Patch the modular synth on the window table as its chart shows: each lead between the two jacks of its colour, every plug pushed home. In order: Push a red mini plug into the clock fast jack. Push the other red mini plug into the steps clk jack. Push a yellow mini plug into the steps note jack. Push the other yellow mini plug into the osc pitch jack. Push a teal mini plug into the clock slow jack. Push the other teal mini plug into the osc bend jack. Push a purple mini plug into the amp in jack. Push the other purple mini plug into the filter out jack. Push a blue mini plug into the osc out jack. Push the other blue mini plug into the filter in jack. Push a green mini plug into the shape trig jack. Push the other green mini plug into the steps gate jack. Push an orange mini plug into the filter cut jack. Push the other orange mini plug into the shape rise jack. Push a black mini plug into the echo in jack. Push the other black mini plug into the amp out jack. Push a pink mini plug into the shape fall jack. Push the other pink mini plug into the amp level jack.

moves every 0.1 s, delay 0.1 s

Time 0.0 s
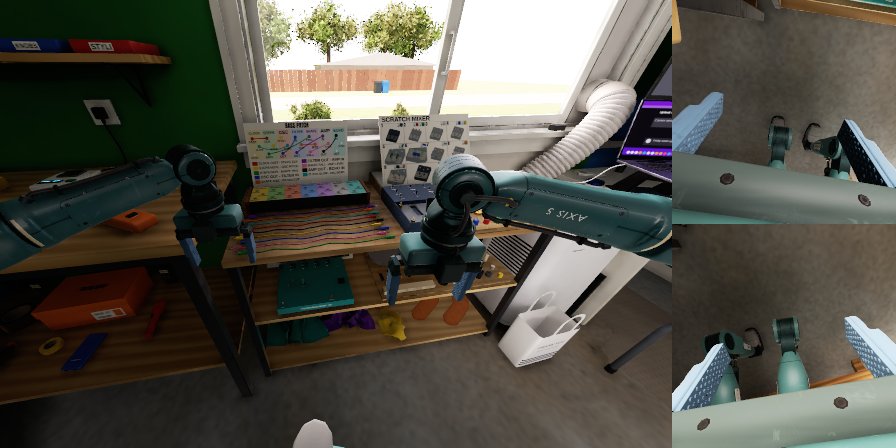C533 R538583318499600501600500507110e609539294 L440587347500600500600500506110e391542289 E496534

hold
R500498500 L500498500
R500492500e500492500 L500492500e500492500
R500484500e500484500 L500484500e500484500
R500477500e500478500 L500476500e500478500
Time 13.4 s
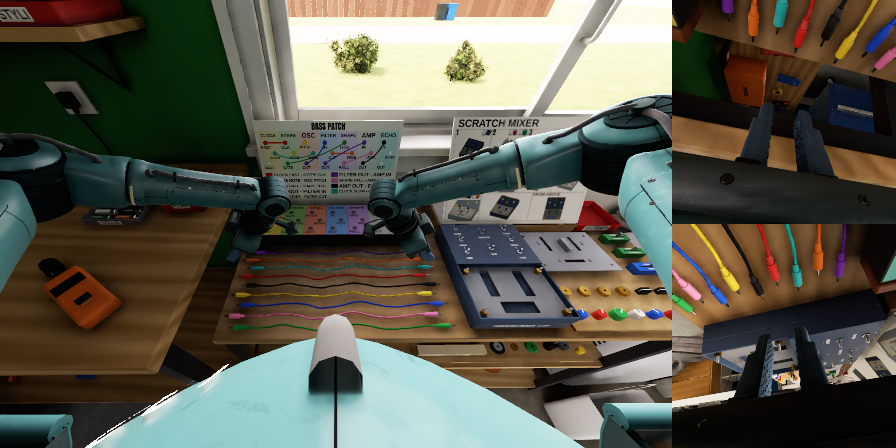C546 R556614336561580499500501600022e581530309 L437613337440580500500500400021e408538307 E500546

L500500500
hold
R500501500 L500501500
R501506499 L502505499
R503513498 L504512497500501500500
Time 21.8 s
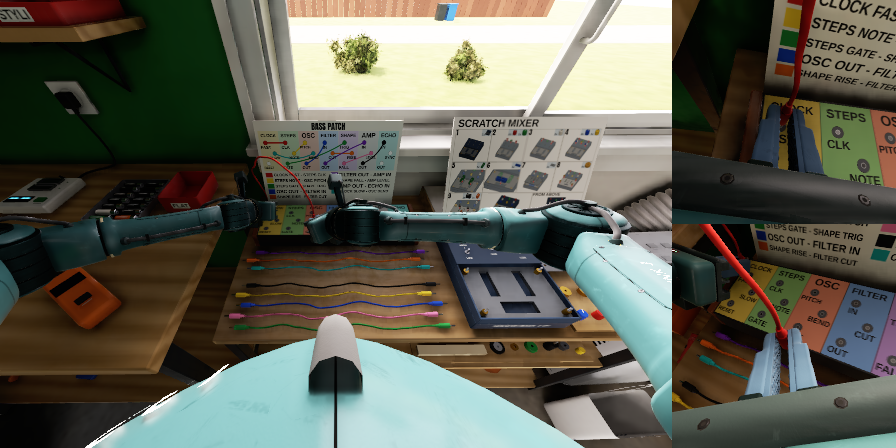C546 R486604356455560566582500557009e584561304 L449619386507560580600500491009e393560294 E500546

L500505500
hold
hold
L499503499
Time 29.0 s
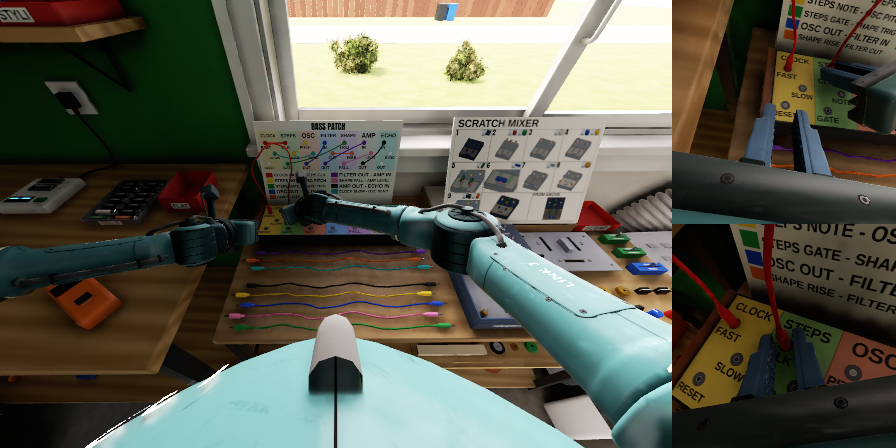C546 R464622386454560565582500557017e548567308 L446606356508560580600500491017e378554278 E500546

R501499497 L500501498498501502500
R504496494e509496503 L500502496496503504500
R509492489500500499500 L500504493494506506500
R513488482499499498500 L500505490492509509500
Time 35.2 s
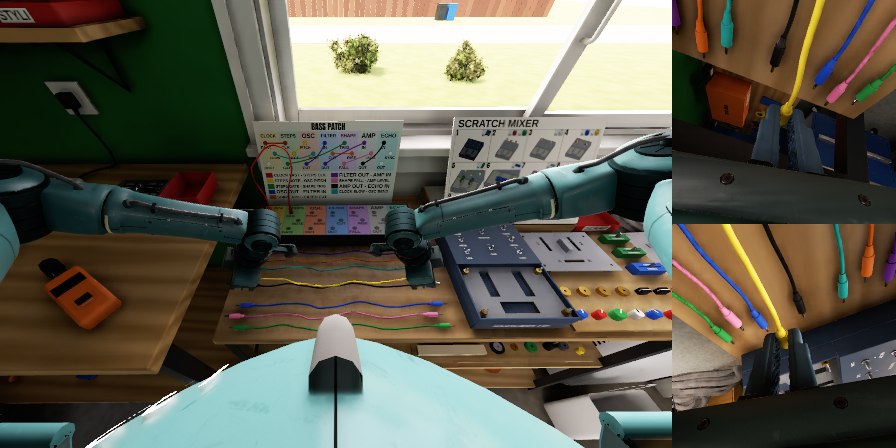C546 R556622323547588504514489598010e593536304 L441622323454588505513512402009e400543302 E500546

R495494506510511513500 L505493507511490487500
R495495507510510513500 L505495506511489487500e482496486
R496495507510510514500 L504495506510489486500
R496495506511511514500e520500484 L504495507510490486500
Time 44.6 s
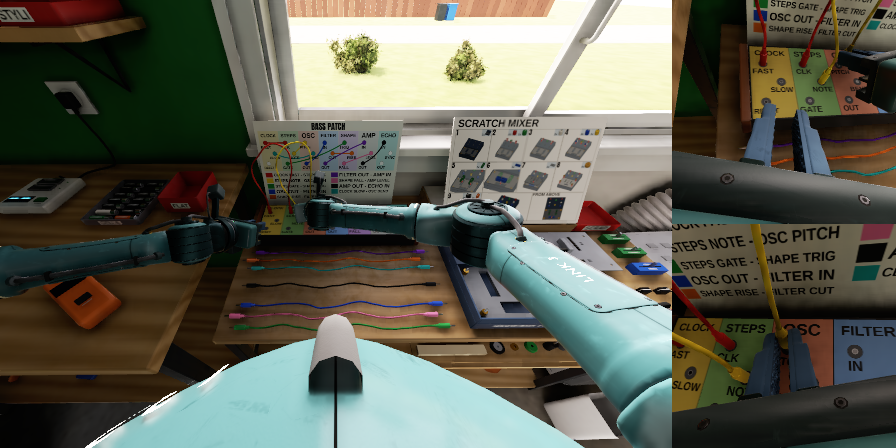C546 R481619386480560578597500525010e555564309 L451607356521560577596500473017e377553277 E500546

hold
hold
R500507499
R500511499
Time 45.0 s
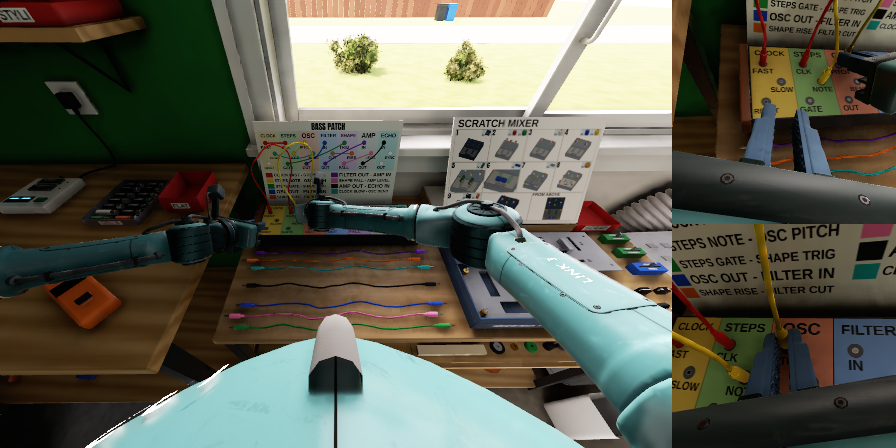C546 R481620386480560578597500525010e555565309 L451607356521560577596500473017e377553277 E500546

R499514499
R499513498
R500515498
R501515498
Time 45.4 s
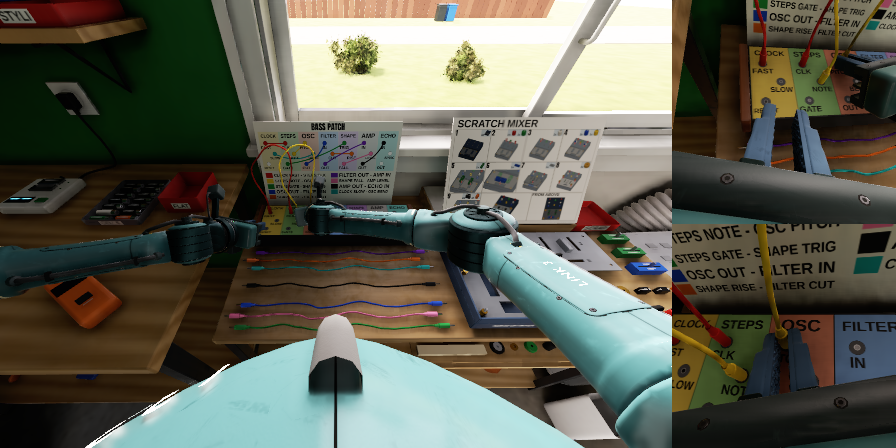C546 R481622386480558579597500525010e554567308 L451607356521560577596500473017e377553277 E500546

R501513498
R500512499
R500506499
R500501500
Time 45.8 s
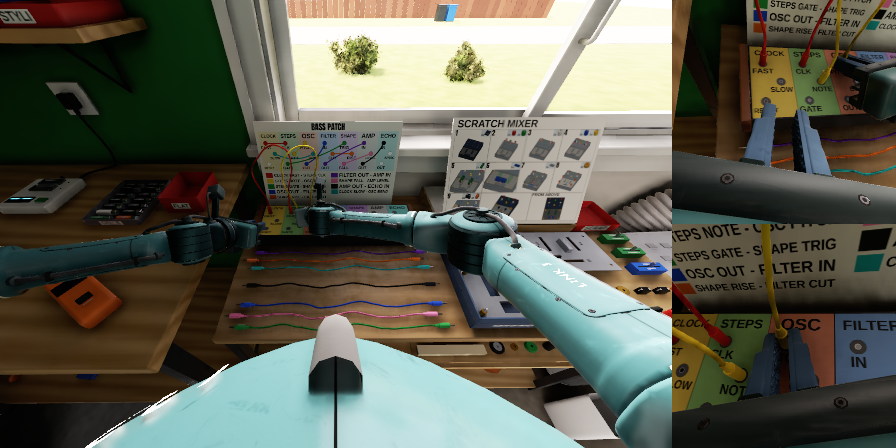C546 R481622387480558579597500525010e554567308 L451607356521560577596500473017e377554277 E500546

R500500500e500494502
hold
hold
hold
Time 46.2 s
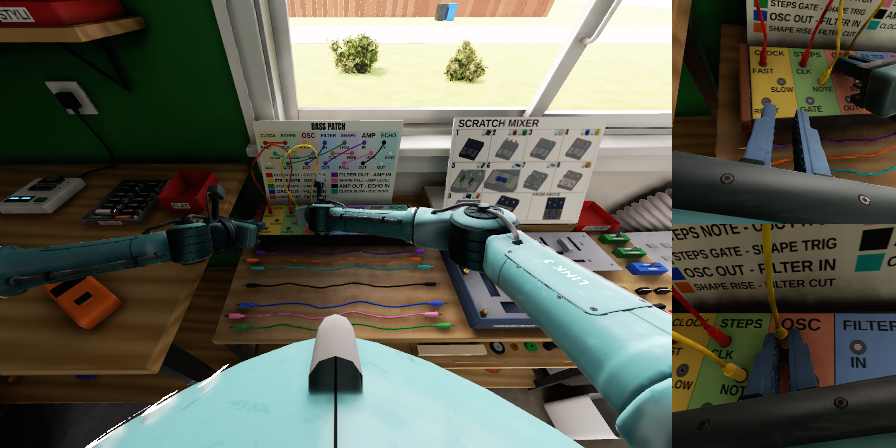C546 R481622386480560578597500525010e554566308 L451607356521560577596500473017e377553277 E500546

R500500499499500500510
R500500499499500500507
hold
R500499501
R500498499 L500501500499500501504
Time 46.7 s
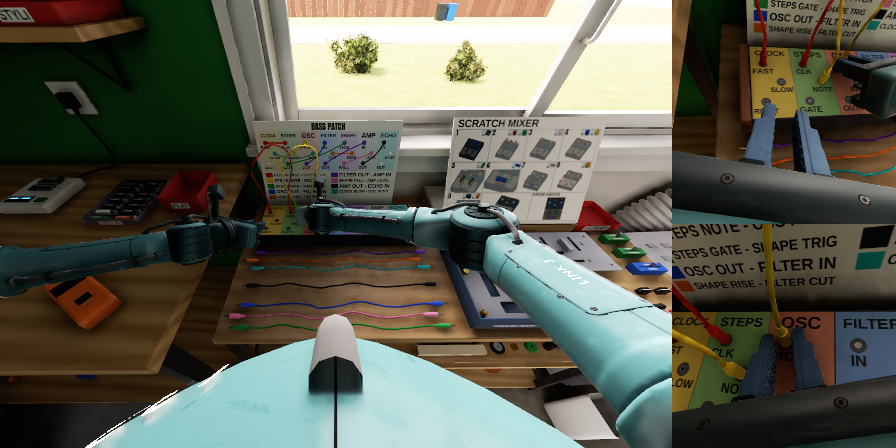C546 R481622386480560577597500525017e554566308 L451607356521560577596500473017e377553277 E500546

R501496495 L500502499498502503500
R503492489 L500503497496505506500
R506488481499499499500 L500505496493507509500
R508485472498498497500 L500506495490509512500
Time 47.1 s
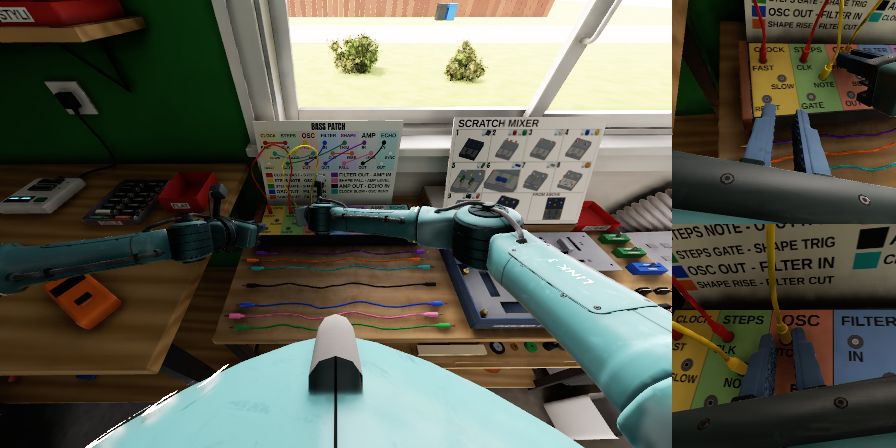C546 R481621384480560577597500525017e557565309 L451608356521563574595503470017e377552277 E500546

R511483463496496494500e525483504 L500507495489510513500
R512481457494494492500 L499506494489510513500
R514480454492493490500 L498507494489510513500
R517485458491492489504 L499507494489511514500
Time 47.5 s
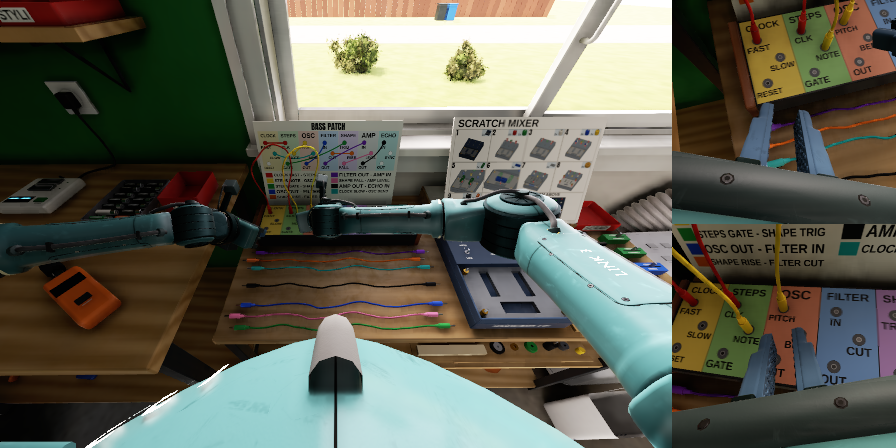C546 R485613369480566573595495531017e567559310 L451611353518577562589515457021e379548282 E500546

R521490467491491488500 L499506494490511514500
R526498478490491488500e519479500 L499506494490510513500
R531504486490490487500 L498506494489510513500e513489516
R533507492489490486500 L498506494489510514500
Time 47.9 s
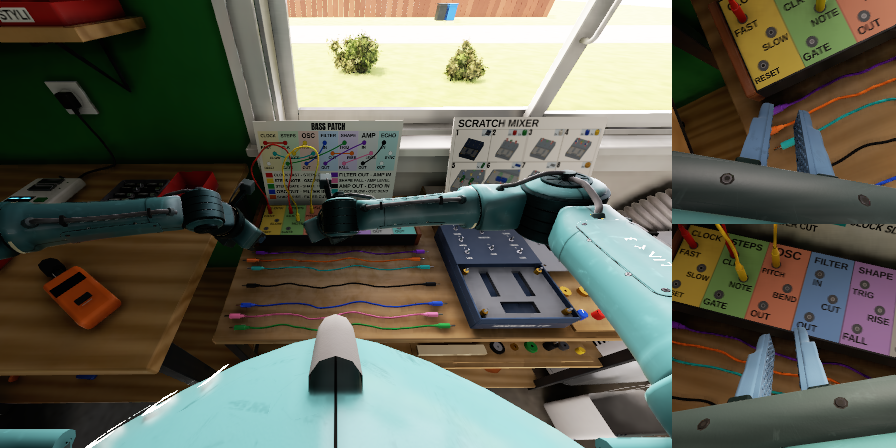C546 R493609355483577562589485543021e576551310 L450613351510587548577524441021e383544287 E500546

R534508494489490486500 L498505494489510514500
R534508494489490486500 L497506494489510513500
R534507493489490486500 L497505495490510513500
R535507494489490487500 L497505494490510513500
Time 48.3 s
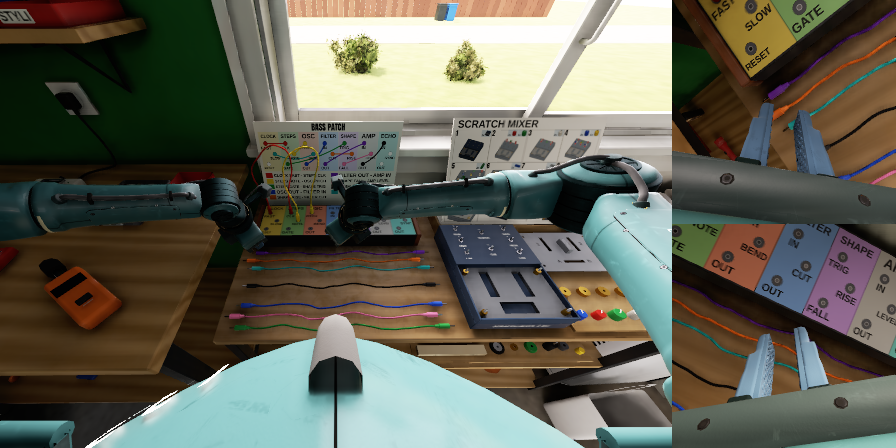C546 R507612352491588547577476559021e583546308 L449616348498594533562527426021e388541293 E500546

R535507494490490487500 L498505494489510514500
R535507494490489486500 L497505495489510514500
R534507494489489486500 L497504495489510513500
R534506494489490486500e506490498 L497504495490510513500
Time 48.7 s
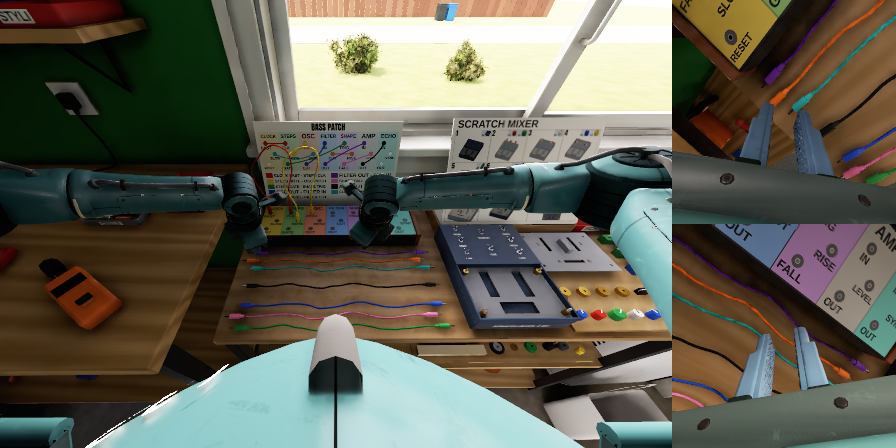C546 R522615349503594533562472573021e588542307 L448618346482596520545526414021e396539300 E500546

R535505494490490486500 L497504494490511514500e521497514
R535505494490490486500 L497504494489511514500e523497514
R535505495490490487500 L497502496489510513500
R535506495489490487500 L497507495490510513500
